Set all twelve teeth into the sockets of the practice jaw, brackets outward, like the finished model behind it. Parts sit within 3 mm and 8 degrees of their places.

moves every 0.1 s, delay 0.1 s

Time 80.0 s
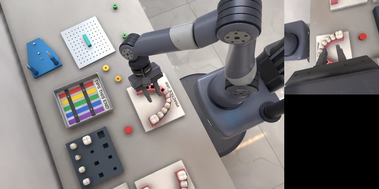C574 R507729307533580450416500445032e552628330

R451496463499503500500
R451497463499504500500
R451498463500504500500
R451499463500503501500
R449501462499503501500
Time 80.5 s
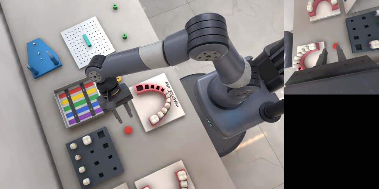C574 R480727287531580449414501450032e535638323

R450502464499504501500
R451503465500504500500
R451504464500504500500
R454506465499503501500
R458507469499503501500
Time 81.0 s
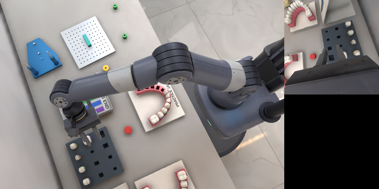C574 R453729266528580447411501455032e516658313

R467508476
R474509482500502501500
R481509487500502501500
R489509492
R495507497499501500500
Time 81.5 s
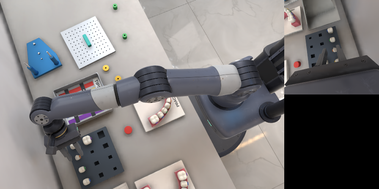C574 R440734256526580446410500457032e507677308

R499504499
R500502501
hold
hold
hold
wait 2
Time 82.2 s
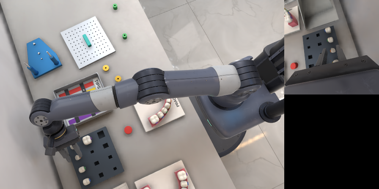C574 R439735256526580445409500458032e506679308

R502499501
hold
hold
hold
R501505501
R501511501
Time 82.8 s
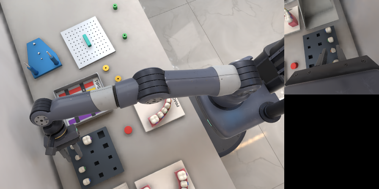C574 R440735256526580445409500458032e506678308

R501515501
R501516500
R501513500
R501509501
R501505501
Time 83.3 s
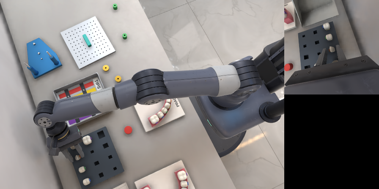C574 R440743256526580445409500458032e505680308

R501503500
R501501500
hold
R501499501500500500468
hold
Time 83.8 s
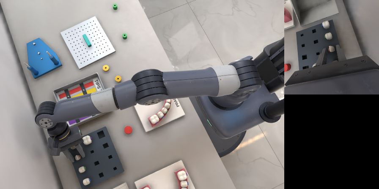C574 R440745256526580445409500458032e505681308

hold
hold
hold
hold
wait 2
R501488500
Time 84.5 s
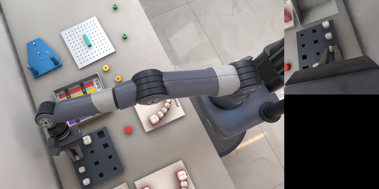C574 R440744256526580445409500458018e505681308

R502477501
R506467505
R513463511500498500500
R528468523500495500500
R542478534500492500500
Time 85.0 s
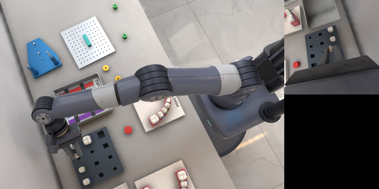C574 R444730260526580446410500456018e511667311

R548484539500491500500
R549489540500490500500
R550493540500490499500
R551495542500490499500
R550497542501490500500
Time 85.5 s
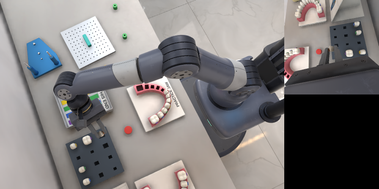C574 R470724281535580450419500442018e528644320

R551498542501490500500
R551499542500490500500
R549500541500490499500
R550502542501490499500
R548503541501490500500
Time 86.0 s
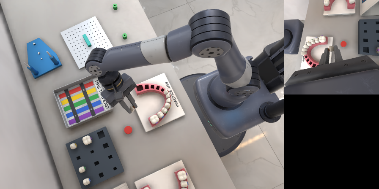C574 R497723304543580457430500428018e545632328

R545504538500491500500
R539504532500492500500
R530505526501494500500
R524505521501495499500
R516505514501496499500
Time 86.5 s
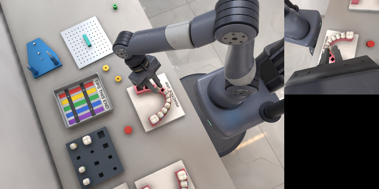C574 R517726321548580464441499420018e555627332

R510505509
R505503504500499500500
hold
hold
hold
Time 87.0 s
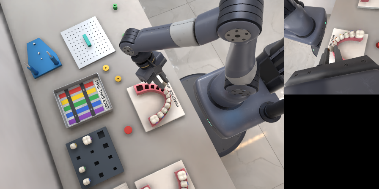C574 R521727324550580466443500418018e556627333

hold
hold
R499501500
hold
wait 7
R500504500
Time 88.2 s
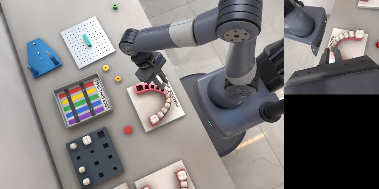C574 R521728324550580466443500418018e555627333

R500509500
R501513501
R501515501
R500515500
R500515500
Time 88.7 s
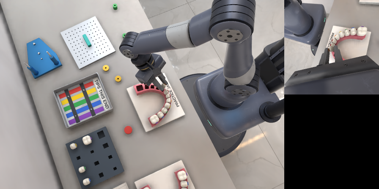C574 R521735324550580466443500418018e551629334

R500513500
R500512500
R501510500
R501508500
R500505500
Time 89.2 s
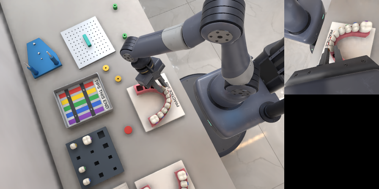C574 R521741324550580466443500418018e547631334

R500503501
hold
hold
R500501500501500500510
R500501500501500500507
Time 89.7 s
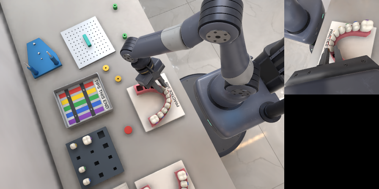C574 R521741324550579466443500418019e546631335

hold
R500501500500500501500
R500496500
R500486500
R495477496500501500500
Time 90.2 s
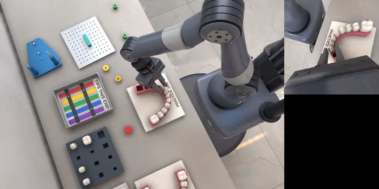C574 R521739324550580466443500418025e548630334

R485474489500503500500
R471477481500505500510
R459484473500507500500
R452491468500508499500
R450494466500509499500
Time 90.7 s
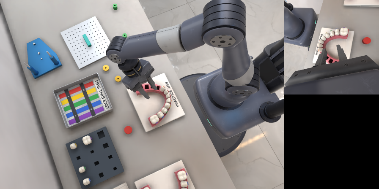C574 R504728313546580461435501424035e544632330

R449496466499510500500
R449497467499510501500
R449498467500509501500
R450499467500509500500
R449501466499510500500
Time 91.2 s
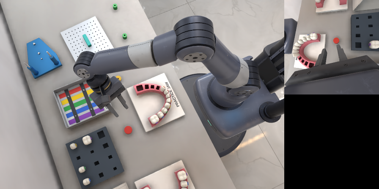C574 R476727294539580454423501436035e529643324

R449502467499510501500
R450503468500510501500
R449504467500510501500
R453506469499509501500
R458508473499508500500
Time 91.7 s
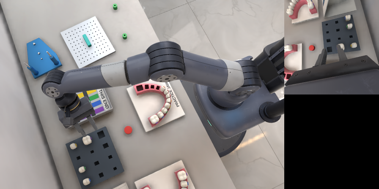C574 R449729276530580448413500450035e512663317

R465509478500507500500
R474509484500505501500
R482508489499504501500
R490509494
R495507497
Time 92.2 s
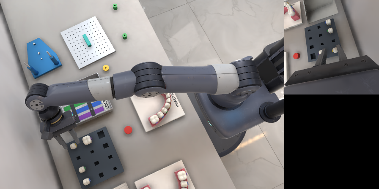C574 R435734267526580445409500458035e504683313

R499504499
R500502501
hold
hold
hold
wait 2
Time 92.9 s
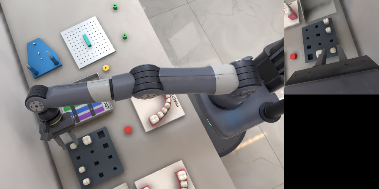C574 R435735267526580445409500458035e503685313

R502499500
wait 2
R501499501
hold
R501500501
R501505501500501500500
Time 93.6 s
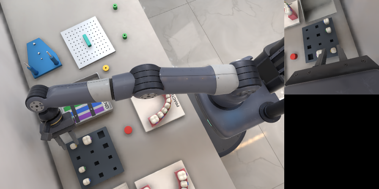C574 R435735267526580445409500458035e503684313

R500510501
R500514501
R500517501
R501513500
R502510500
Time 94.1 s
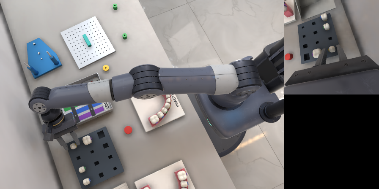C574 R435743267525580445409500459035e503686313

R501505500
R501503501
hold
hold
R501499500
R501499500500500500465
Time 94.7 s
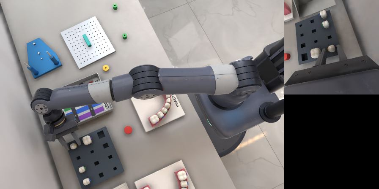C574 R435744267525580445409500459035e503686313

hold
hold
hold
hold
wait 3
R501489500
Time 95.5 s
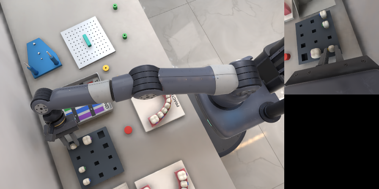C574 R435744267525580445409500459022e503686313

R501478501
R505467504500499500500
R512463509500497500500
R527467519500492500500
R542476528500488500500
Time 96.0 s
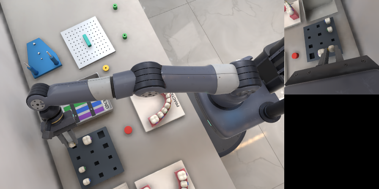C574 R438731270527580446411500455022e507673315

R548483533500486500500
R551488536501485500500
R551492536501485500500
R551494536500485500500
R551496537500485499500
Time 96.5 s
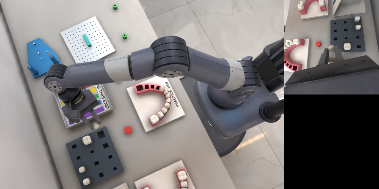C574 R464723288539580455425499434022e523649322

R552498537500484499500
R551499536501484500500
R550499537501485500500
R550501537500485499500
R549502537500485499500
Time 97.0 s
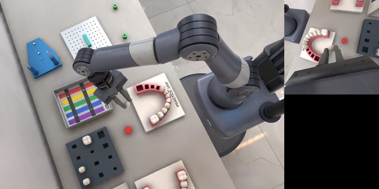C574 R492723308550580467446500416022e538636328

R545503534501486500500
R539504529501488500500
R531504523500490500500
R523505518500493500500
R516505513501495500500
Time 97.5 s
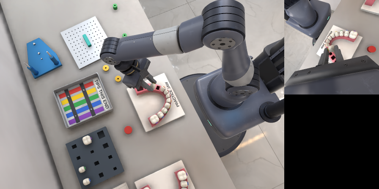C574 R513725324556580479466499406022e549630330

R510505508501497500500
R505504504500498500500
R502503501
R500502500
hold
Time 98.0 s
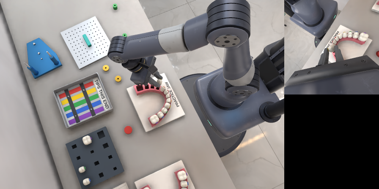C574 R516727327557580482470500405022e549629331

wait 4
R500500500
hold
R500500500
hold
hold
R500504501
R501509501
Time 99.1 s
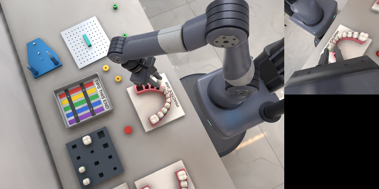C574 R516728327557580482470500405022e549630331

R501514500
R501516500
R500516500
R500514501
R501513500
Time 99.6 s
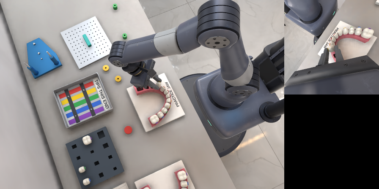C574 R516736327558580482470500405022e544632331

R501511500
R500510500
R500508500
R500505500
R501503500
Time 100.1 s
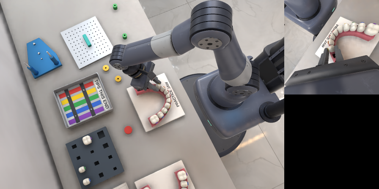C574 R516741327557580482470500405022e541634332

hold
hold
R501502501500500500510
R501502501500500500507
hold
hold
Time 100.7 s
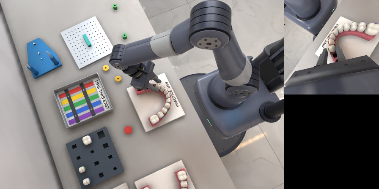C574 R516741327558580482470500405029e541634332

R501496500
R501486499
R496477494501502500500
R487474484500505500500
R476477472500508500508
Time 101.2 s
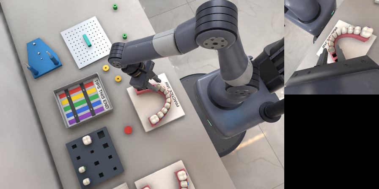C574 R514733324557580480467500406029e544632330

R466484461500511500500
R460490455500513500500
R459494453500514500500
R458496452499515500500
R459497453499515500500
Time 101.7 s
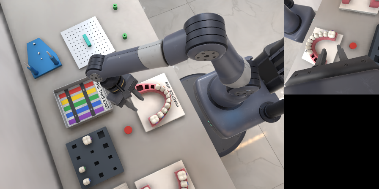C574 R493728300551580468445501416037e535638323

R458498452499515500500
R459500453499514500500
R458501453500515501500
R458502454500515501500
R457503453499515500500
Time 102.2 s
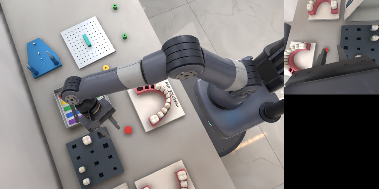C574 R470727274540580455425501434037e523649314

R457504453499515500500
R460505456500514501500
R465507462500512501500
R470508469499510501500
R477509476499508501500
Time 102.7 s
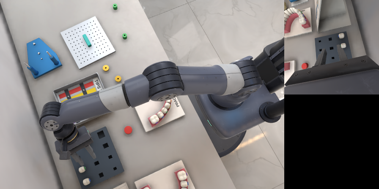C574 R450730251529580447412501453037e512667305

R484509483499506501500
R490509490500504500500
R495507496500502500500
R499505499
R500502501
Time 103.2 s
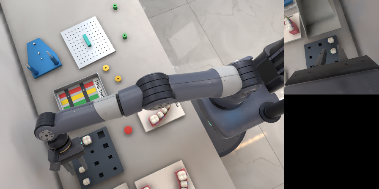C574 R444735245526580445409500458037e509675302

R501501501
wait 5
R501499501
hold
hold
R502505501
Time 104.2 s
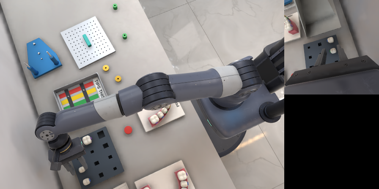C574 R445735245525580445409500458037e509675302

R502511501
R501515501
R501516501
R501513501
R501509501
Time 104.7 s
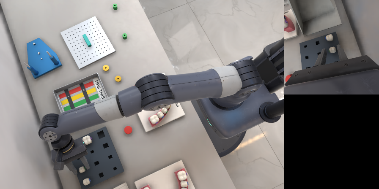C574 R445743246526580445409500458037e509676302

R501505501
R501502501
hold
R500500500500500500463
hold
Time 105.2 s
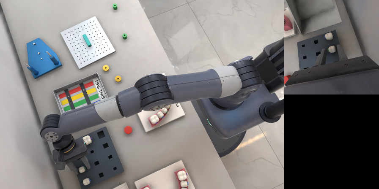C574 R445744246525580445409500458032e508677302

hold
hold
R501499501
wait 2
R501488501
R502477501
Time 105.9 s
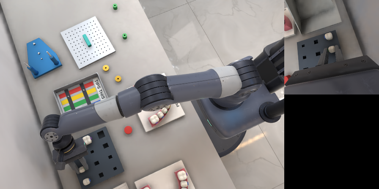C574 R445744246526580445409501458023e508676302

R505467506500498500500
R511463513500495500500
R523468527500490500500
R534476540500485500500
R539484546500483500500
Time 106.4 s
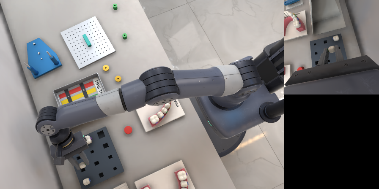C574 R452728254531580448414500449023e515662307

R542489550500481500500
R542493549500481500500
R542494550500481499500
R542496550500481499500
R542498551501481500500
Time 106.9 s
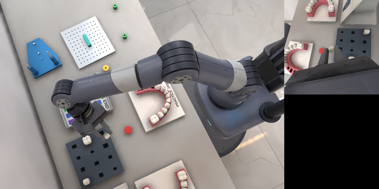C574 R474723281546580461436499423023e526646317

R541499551501481500500
R542499552500480500500
R541501551500480499500
R540502550501481499500
R536503545501483500500
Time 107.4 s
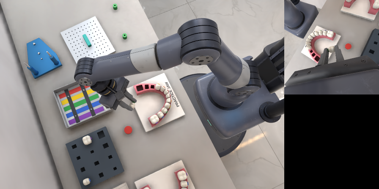C574 R496723308557580480467499406023e538636325

R531504540500485500500
R525505532500488500500
R520505525501491500500
R513505517501493500500
R508505511500495500500
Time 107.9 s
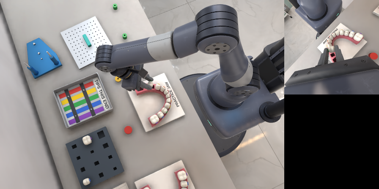C574 R510725326560580493489500401023e545632328

R504504505
R502503502
hold
R500501500
hold
